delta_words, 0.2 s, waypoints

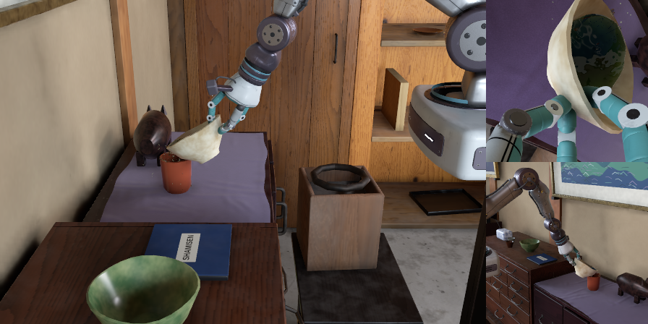R -46 358 1011, -47 87 15, -14 -25 96, 4, tips 0 -3 123, 15 8 124, -6 3 122. Camera 516, 0 39 92, 100 1 0

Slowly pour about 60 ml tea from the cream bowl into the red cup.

R up 1 away 1 tipaway 0 close 4t500509495i485492491m512493492
